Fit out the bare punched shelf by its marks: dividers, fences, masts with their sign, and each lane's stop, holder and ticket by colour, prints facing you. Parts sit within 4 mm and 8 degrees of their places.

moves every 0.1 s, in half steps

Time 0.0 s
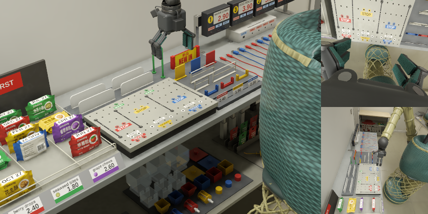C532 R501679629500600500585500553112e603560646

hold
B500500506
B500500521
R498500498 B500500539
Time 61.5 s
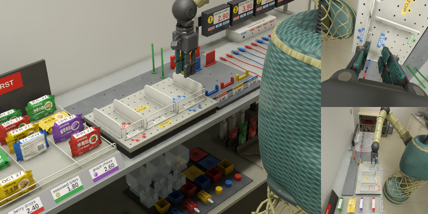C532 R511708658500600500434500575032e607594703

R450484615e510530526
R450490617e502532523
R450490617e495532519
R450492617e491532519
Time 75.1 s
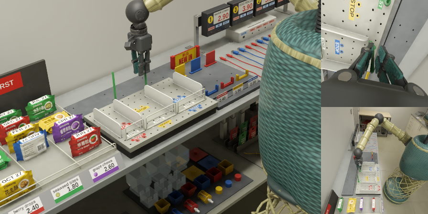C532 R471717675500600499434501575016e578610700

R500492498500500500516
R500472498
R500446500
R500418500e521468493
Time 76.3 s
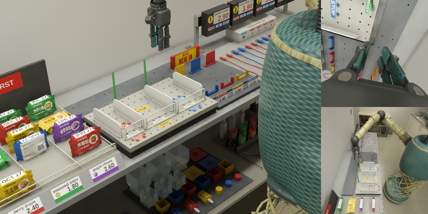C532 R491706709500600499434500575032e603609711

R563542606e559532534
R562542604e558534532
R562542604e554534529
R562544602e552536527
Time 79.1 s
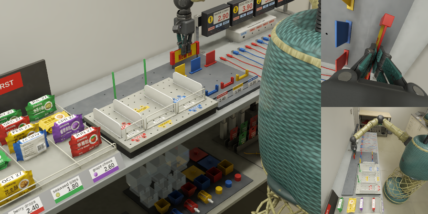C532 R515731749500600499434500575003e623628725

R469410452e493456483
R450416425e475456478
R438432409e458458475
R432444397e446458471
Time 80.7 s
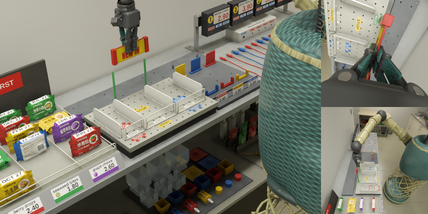C532 R461691666500600500434500575003e575601692

R484532475
R497524493
R500508500
hold
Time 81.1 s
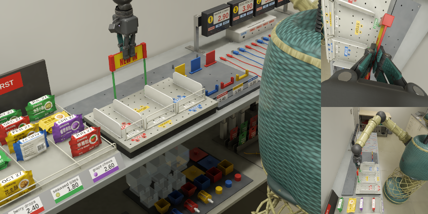C532 R459695665500600500434500575003e572602690

hold
R500502502
R500506502
R500510500
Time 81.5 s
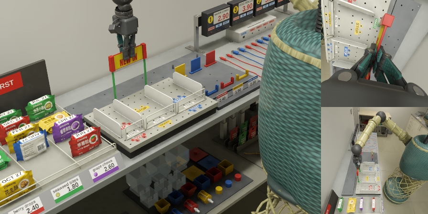C532 R459696665500600500434500575003e571602690

R500510498
R500510500
R500508500
R500510500
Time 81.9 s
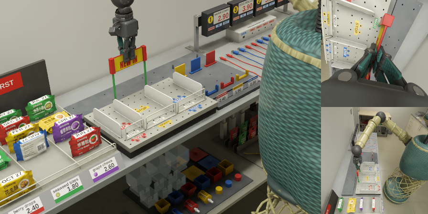C532 R459698665500600500434500575003e571603691

R500510498
R500510498
R500510500
R500510500
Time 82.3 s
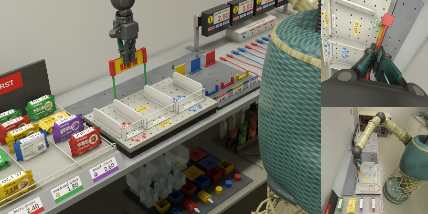C532 R459700665500600500434500575003e570604691

R500510500
R500510500e499512506
R500510498e499512506
R500510500e497506504
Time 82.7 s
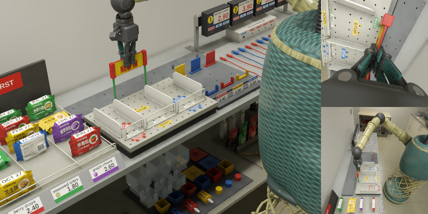C532 R459703665500600500434500575003e570606691

R500508500
R500508498
hold
hold
hold
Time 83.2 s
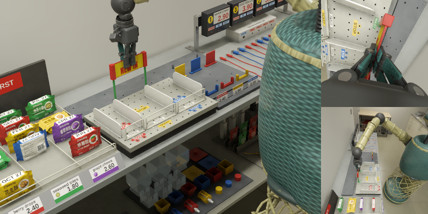C532 R459704665500600500434500575003e569606692

R500500500500500500510
R500500500500500500506
hold
hold
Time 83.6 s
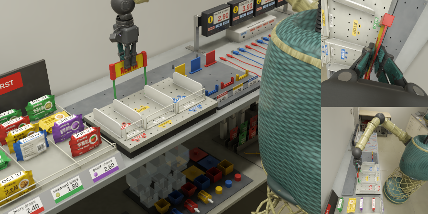C532 R459704665500600500434500575012e569606692

R500496500500500500520
R500476500
R500452500
R502422500e518472491
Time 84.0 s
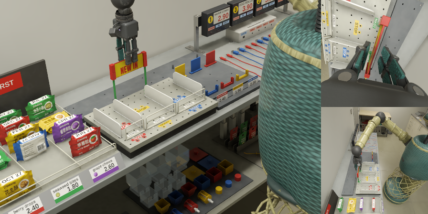C532 R459697665500600500434500575032e571604691

R507408505e525468494
R532430530e545472512
R558466552e564484531
R579502574e580496546
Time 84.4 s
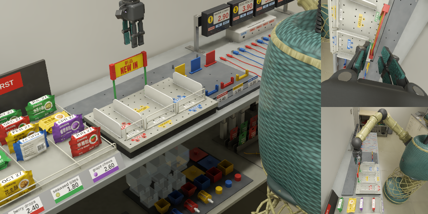C532 R468684673500600500434500575032e580598693

R589526584e584506553
R591540586e586514555
R589544584e585518551
R589546584e583522546
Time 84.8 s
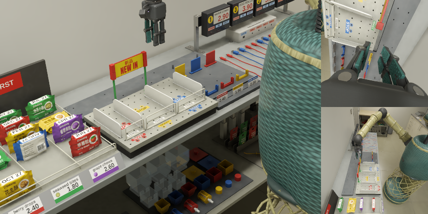C532 R487693691500600500434500575032e599600705

R590544582e584524542
R590544582e584526541
R589546584e583526536
R587546584e582528532
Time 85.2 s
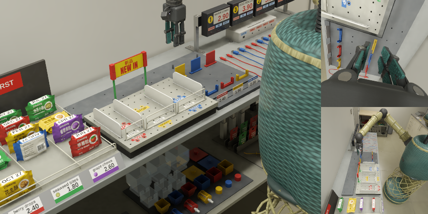C532 R507703710500600499434500575032e618606714

R589546584e583532528
R590544582e583534526
R590544582e581536524
R588546582e578536519
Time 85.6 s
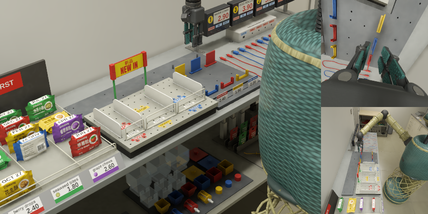C532 R526713727499600499434500575032e637613720

R586550581e574538517
R575548571e563536513
R563548557e549532510
R540546537e527526509
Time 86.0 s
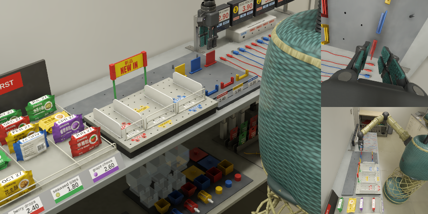C532 R541724742500600499434500575032e651621723

R521540520e509520508
R507522507
R502506500
hold
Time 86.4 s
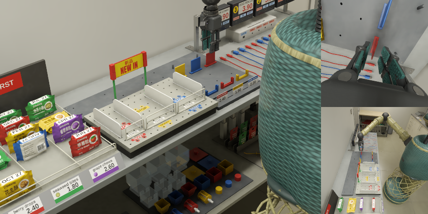C532 R543728744500600499434500575032e652624724

hold
hold
hold
R498526498
R498550498
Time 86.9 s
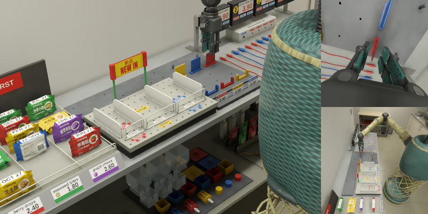C532 R543732743500600500434500575032e651625724

R500548500
R500528500500500500468
R500510498
hold
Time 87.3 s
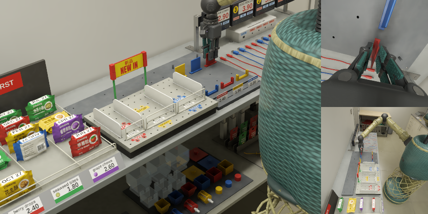C532 R543737744500600499434500575008e649627725

hold
hold
hold
R500496498e504504501
R498476498e509498497
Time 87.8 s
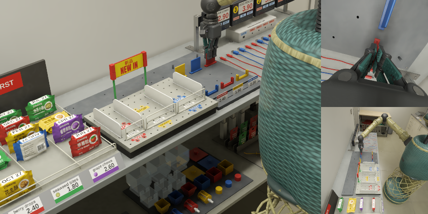C532 R543737744500600500434500575003e650627725

R498450498e513484492
R497414495e516468487
R492392488e517458483
R480402472e501460484
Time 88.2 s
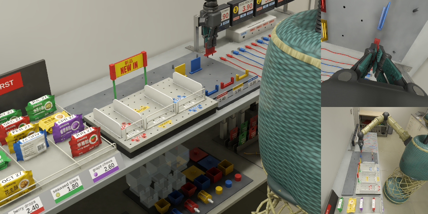C532 R542721743499600500434500575003e653621722

R465430454e482462485
R447460428e457466489
R434478408e439468490
R426486396e427468488
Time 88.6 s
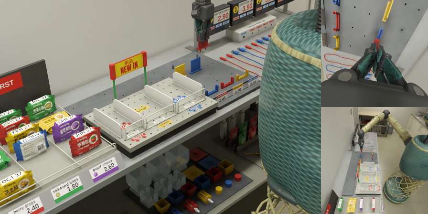C532 R532710728500600500434500575003e645614720

R424488394e421470485
R423484394e418470482
R424486394e417472478
R423486392e411472473
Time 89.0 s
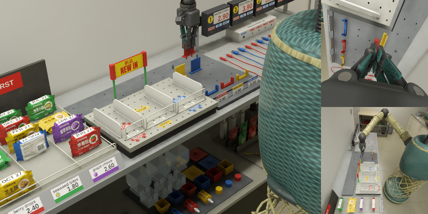C532 R518708709500600500434500575003e627607715

R423486392e410474471
R423486392e408476466
R423488394e409480464
R423486394e409482460
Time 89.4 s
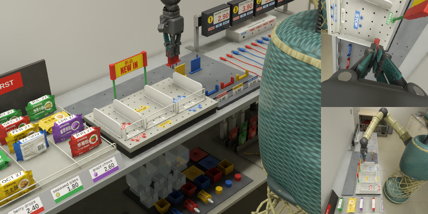C532 R499705682501600500434500575003e607601708

R423484394e410482455
R424486394e409486450
R424486394e409490448
R423486394e410492444
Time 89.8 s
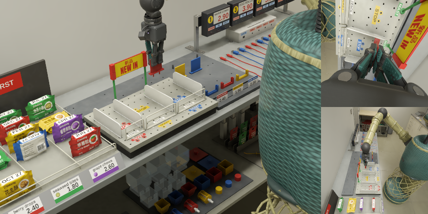C532 R485702663501600500434500575003e587598697

R423486394e413494439
R423486392e414498435
R424486394e416500433
R428486397e422502432
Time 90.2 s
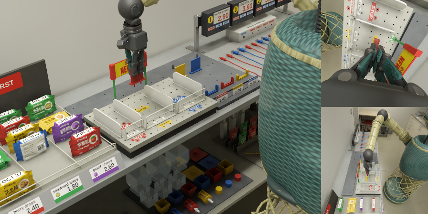C532 R468699639501600500434501575003e568597683

R431490403e428508435
R444506422e438514445
R459526442e450520461
R475554465e459528479
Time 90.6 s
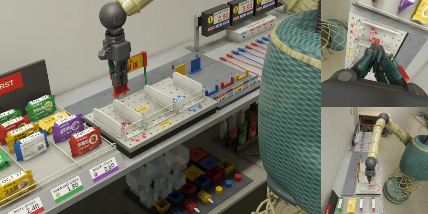C532 R455699620501600500434501575003e554600671

R485576481e464534488
R493588491e468540497
R497586495e472538499
R500572498e478532500
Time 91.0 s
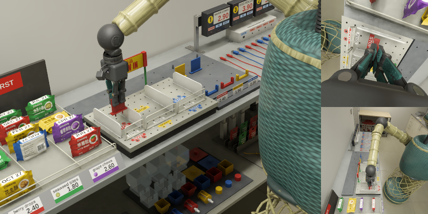C532 R452718616501600499434501575003e546608669

R502552500e484524499
R502530500
hold
hold
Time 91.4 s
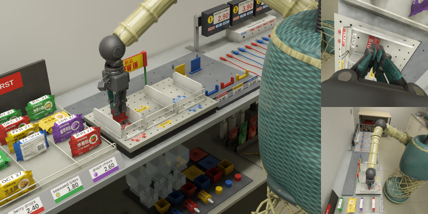C532 R452725616500600500434500575003e544611669

R500498500
hold
R500504500
R502508500
R502508500502500500500
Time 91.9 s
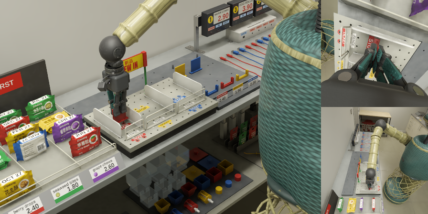C532 R452726616500600500434500575003e544612669

R500508500
R500510500
R500510500
R500508500
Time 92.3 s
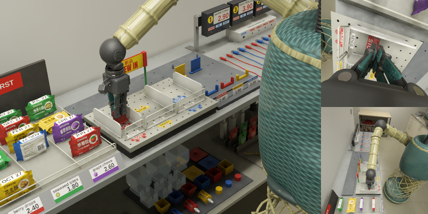C532 R452728616500600500434500575003e543612668

R500508500
R500510500
R500510500
hold
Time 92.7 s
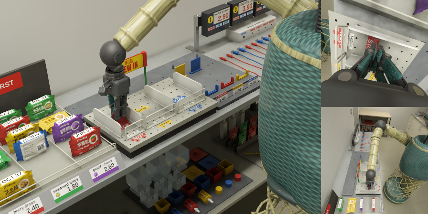C532 R452730617500600500434500575003e543613668

hold
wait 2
R500502498500500500510
R500502498500500500506
hold
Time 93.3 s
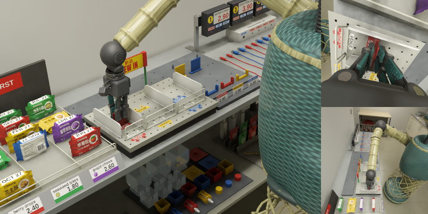C532 R452730616500600500434500575015e543613668

hold
R500486500500500500520
R500464500e513486506
R503434505e525472510
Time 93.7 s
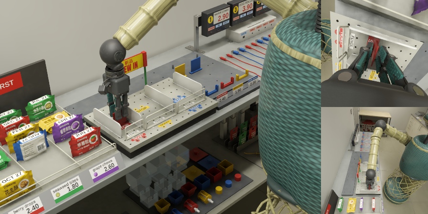C532 R452727616500600500434500575029e544612669

R510408512e536458512
R527406533
R555434562
R575470588e584470567
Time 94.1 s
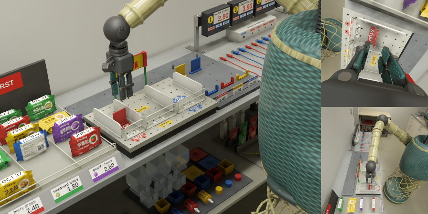C532 R456711621499600501434499575032e555602674

R583496599e587486575
R582512603e585496575
R580518603e584500569
R576520606e584504565
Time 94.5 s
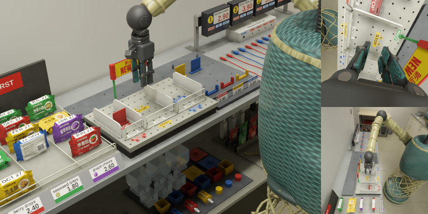C532 R475711645499600500434499575032e574600690

R573520610e585508563
R568518613e583512559
R564520614e582516554
R560520615e579522550
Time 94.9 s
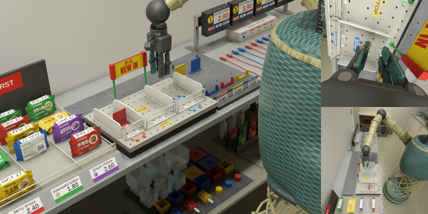C532 R489714666499600500434500575032e592602703

R553518616e575524547
R551520620e570528542
R547520621e565528537
R542524612e555532534
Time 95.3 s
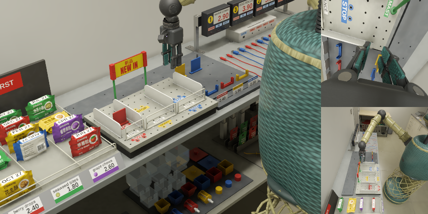C532 R502719695500600500434500575032e608609713

R536526601e544530528
R530534578e529530521
R516536547
R507532521
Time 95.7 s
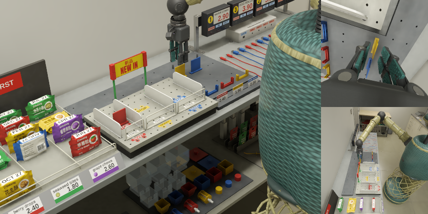C532 R508726713500600500434500575032e616615718

hold
hold
R500498498
hold
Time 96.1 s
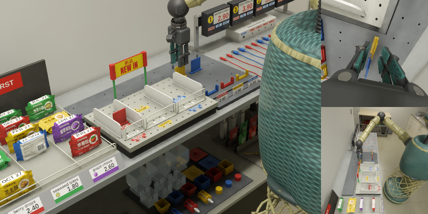C532 R508728713500600500434500575032e615616718

R500514500
R500538500
R500548500
R500538500
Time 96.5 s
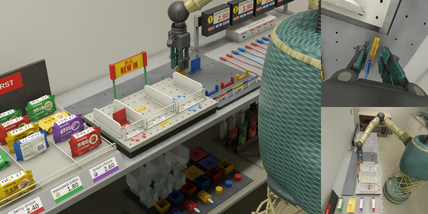C532 R508734714500600500434500575032e613618719

R500518498500500500468e497516508
R500504498e501512506
Re500504502
hold
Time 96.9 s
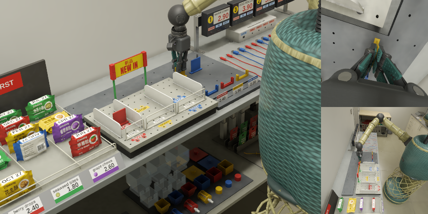C532 R508737714500600500434500575003e613620720

hold
hold
R500488498
R500466498
R497430495
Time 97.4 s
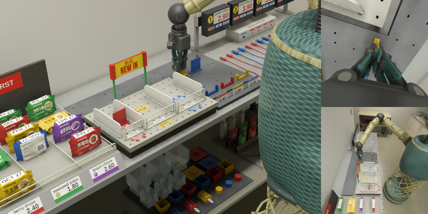C532 R508734713500600500434500575003e614618719

R496394489e523456484
R489382468e520450479
R482390440e503446472
R470416412e479448466
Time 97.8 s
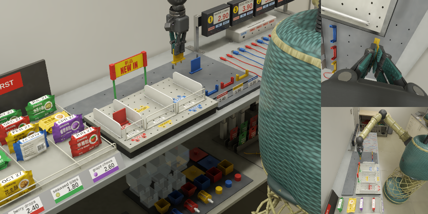C532 R506711707499600500434499575003e617607714

R462454388498500498500e455458464
R454480377e435468463
R448492376e423474461
R437494380e416480458
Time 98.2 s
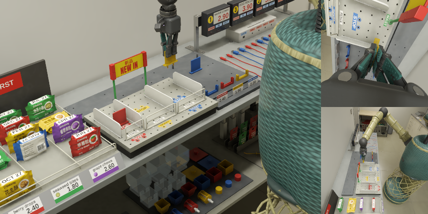C532 R499704685501600500434500575003e604599706

R428496385e409486452
R421496391e405492450
R414498396e401500447
R416512407e403510449
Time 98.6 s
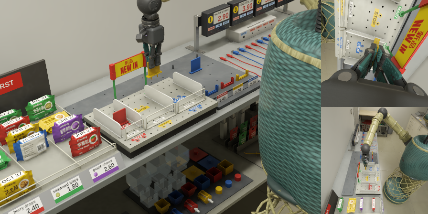C532 R480703658501600500434501575003e584597695

R426538423e410522455
R443562444e424532469
R465578468e442538484
R484576485e460536495
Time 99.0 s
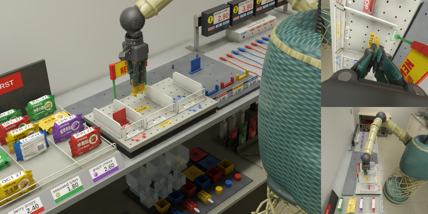C532 R468715645501600500434501575003e566603687

R495566495e476530500
R498544500e486520502
R500518502e496508501
Re500502502
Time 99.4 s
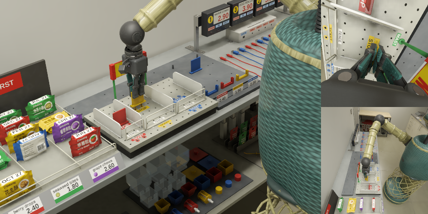C532 R467725644501600500434501575003e562608687

R502500500
hold
R500502500
R500506500
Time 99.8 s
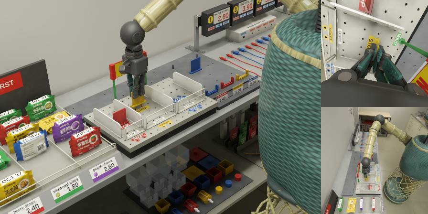C532 R467725644500600500434501575003e562608687

R500508500
R500510500
R500510500
R500510500
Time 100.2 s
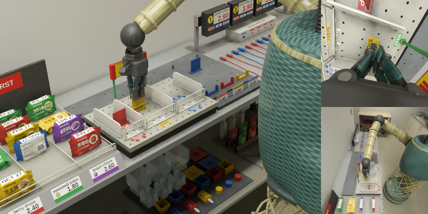C532 R467727645500600500434501575003e562609687

R500508500
R500508500
R500510500
R500510498
